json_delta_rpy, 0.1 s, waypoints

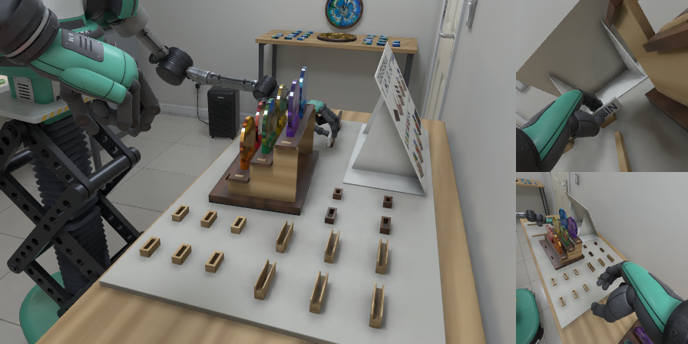R 505 -428 318, -24 31 -92, 82 58 -1, 32, tips 15 23 125, 24 71 125, 6 70 125, -10 40 66, -21 39 60. L 649 305 35, 49 1 -87, -87 0 -49, 0, tips 20 -63 113, 21 -79 126, 4 -77 126, -10 -40 66, -22 -39 59. Base. Camera 825 -826 501, -28 84 -46, 95 32 1

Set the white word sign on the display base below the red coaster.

{"right": {"position": {"x": 0.4, "y": 0.6, "z": 0.2}, "rotation": {"roll": 0.3, "pitch": 0.0, "yaw": 0.0}, "grip": 0.35, "thumb": {"thumb_x": -0.1, "thumb_y": -0.4, "thumb_z": -0.2}, "index": {"index_x": -0.1, "index_y": 0.6, "index_z": 0.3}, "ring": {"ring_x": -0.1, "ring_y": 0.2, "ring_z": -0.4}, "little": {"little_x": 0.3, "little_y": -0.1, "little_z": 0.1}}, "left": {"position": {"x": 0.1, "y": 0.0, "z": 4.0}, "rotation": {"roll": 0.0, "pitch": 0.5, "yaw": -0.3}, "thumb": {"thumb_x": 0.1, "thumb_y": -6.1, "thumb_z": -4.0}, "index": {"index_x": 0.2, "index_y": 3.9, "index_z": -0.4}, "middle": {"middle_x": 0.3, "middle_y": 5.3, "middle_z": -1.4}, "ring": {"ring_x": 0.0, "ring_y": -0.1, "ring_z": -0.4}, "little": {"little_x": 0.2, "little_y": 0.0, "little_z": 0.0}}, "base": {"forward": -0.4, "left": 0.1, "turn_left": 0.0}}
